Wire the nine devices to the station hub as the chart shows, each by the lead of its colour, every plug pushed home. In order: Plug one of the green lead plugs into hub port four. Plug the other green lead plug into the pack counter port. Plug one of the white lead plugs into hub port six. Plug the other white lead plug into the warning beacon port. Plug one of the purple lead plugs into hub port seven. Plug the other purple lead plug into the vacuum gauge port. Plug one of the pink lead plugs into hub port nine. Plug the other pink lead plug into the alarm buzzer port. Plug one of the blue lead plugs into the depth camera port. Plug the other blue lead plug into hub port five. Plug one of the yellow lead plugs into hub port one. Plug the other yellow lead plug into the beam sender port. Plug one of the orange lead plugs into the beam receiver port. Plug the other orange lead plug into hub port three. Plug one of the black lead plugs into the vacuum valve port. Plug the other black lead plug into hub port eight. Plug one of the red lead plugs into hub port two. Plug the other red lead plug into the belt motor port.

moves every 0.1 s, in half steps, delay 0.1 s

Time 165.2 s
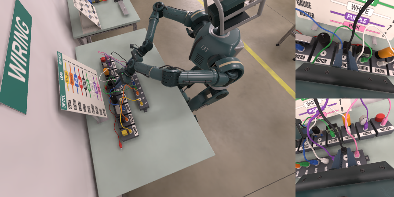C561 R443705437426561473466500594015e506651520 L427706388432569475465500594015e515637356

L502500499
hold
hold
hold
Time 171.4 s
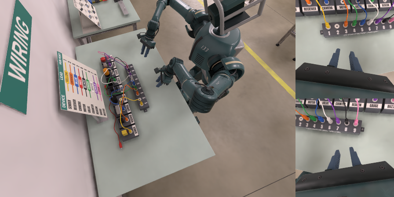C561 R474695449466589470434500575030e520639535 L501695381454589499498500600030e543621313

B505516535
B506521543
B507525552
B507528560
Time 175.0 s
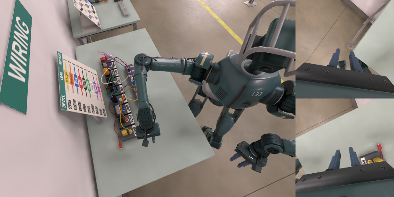C561 R478688289507596473402501480027e479639379 L596695264477595478432500574030e679624260

R390498504511490504500 L516500494508512494500
R392502505512492505500 L516500494505510493500
R392504505512492505497 L516500494505510493500
R402518505512492505497 L515500493506510492500
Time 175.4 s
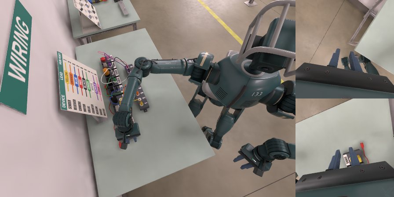C561 R457688291506598481404501474024e480639371 L599695263479596484438500578030e683625260

R416536503510492505500 L513500494506510492500
R432562503510492505500 L510500497504510492500
R447578503511492507500 L507500496504510492500
R463576500510494505500 L505500496503508495500e497494500
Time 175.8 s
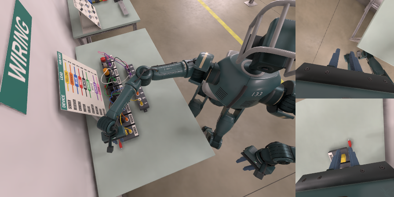C561 R441702292504599490406501467024e482644359 L602695261484598490445500583030e683626260

R474562501507496505500 L503500497503506497500
R487534500 L503500500500504497500
hold
R499500498 L500500500
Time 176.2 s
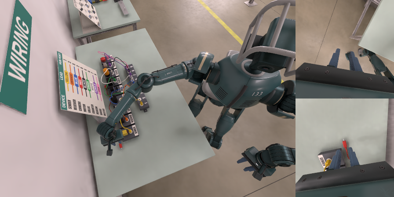C561 R439708292503600492406500466024e483648355 L602695261485598490447500585030e683625260

hold
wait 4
L498500501
hold
hold
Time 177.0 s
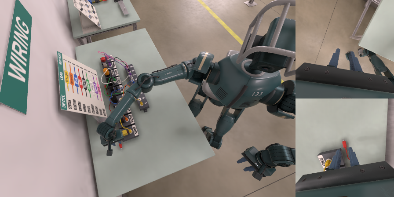C561 R439708292503600492406500466024e483648355 L602695261485598490447500585030e683625260

hold
R500520503500498500500
R500542506
R500556506
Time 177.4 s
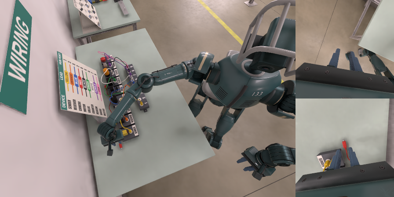C561 R439712292503600492406500465024e483650355 L602695261485598490447500585030e683625260

R501558504
R500548503
R498536501
R500518500
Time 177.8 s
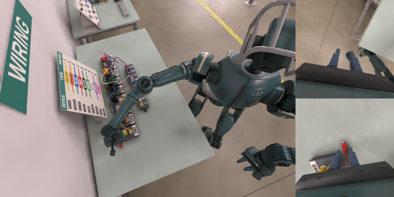C561 R438723293503600492406500466024e483655355 L602695261485598490447500585030e683625260

hold
hold
hold
R500502500
R500506500
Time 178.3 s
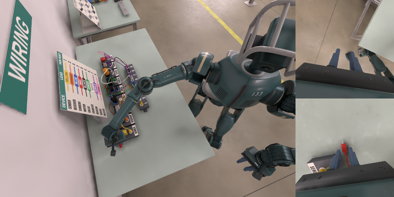C561 R438724293503600492406500466024e483655355 L602695261485598490447500585030e683625260

R500510500
R500512500
R500512500
R500510500
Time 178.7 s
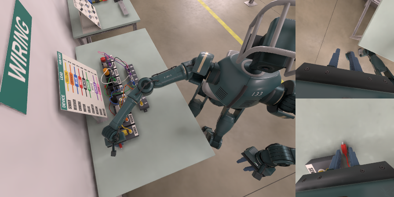C561 R439726293503600492406500465024e483657354 L602695261485598490447500585030e683625260

R500510500
R500510500
R500510500
R500510500
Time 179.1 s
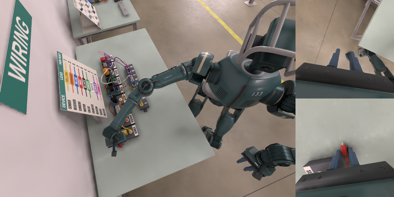C561 R439728293503600492406500465024e484658354 L602695261485598490447500585030e683625260

R500512500
R500512500
R500514500
R500502500
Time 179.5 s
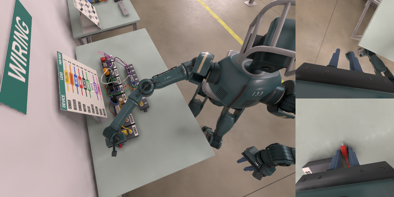C561 R439729293503600492406500466024e484658353 L602695262485598490447500585030e683625260

hold
hold
hold
hold
hold
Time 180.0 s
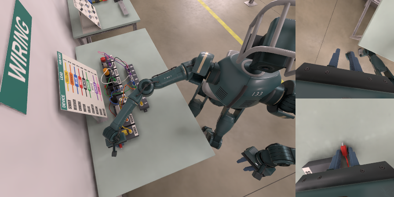C561 R439729293503600492406500465024e484658354 L602695261485598490447500585030e683625260

R500498497500500500496
R500494497500500500476
R500494497
hold
hold
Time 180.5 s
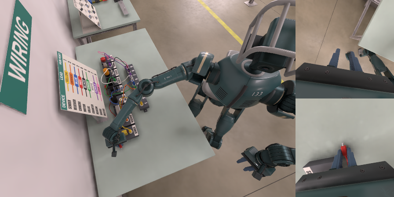C561 R439728293503600492406500465015e484658353 L602695261485598490447500585030e683625260

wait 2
R500476500
R500450500
R500426500499502498500
R502412499
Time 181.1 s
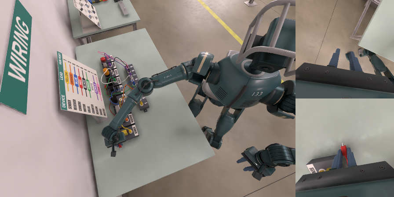C561 R439721293503600492406500466015e483653355 L602695261485598490447500585030e683625260

R502400496496506498500
R502392493492510496500
R501388492489512496500
R504388489486514496500
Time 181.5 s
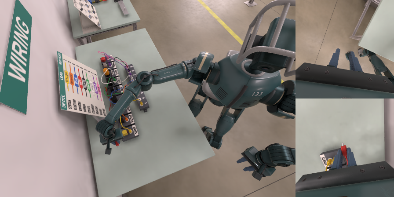C561 R439695291504599485404500472015e482644358 L602695261485598490447500585030e683625260

R505388488486516496500
R505390488486518496500
R507388486485518497500
R507390486485516497500
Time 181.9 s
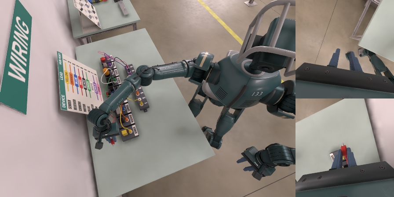C561 R440674289505597475401500483015e483635360 L602695261485598490447500585030e683625260

R506394485482516497500
R507396484480518498500
R510406481477516498500
R512414477473516499500e504472520
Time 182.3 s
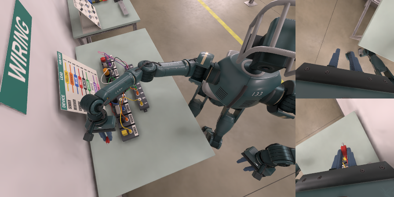C561 R442651286502592462400500496015e486627360 L602695261485598490447500585030e683625260

R515420471469516500500e500476531
R515426471467516502500
R515432469466516503500
R517436465467514502500
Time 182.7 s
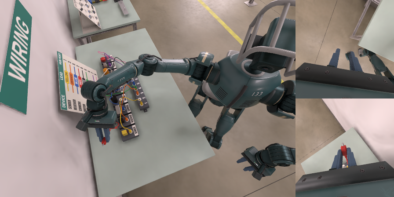C561 R445632279494579439400500509015e485624367 L602695261485598490447500585030e683625260

R522444458473510502500
R524456451477508504500
R528470440484504503500
R530480433490500501500
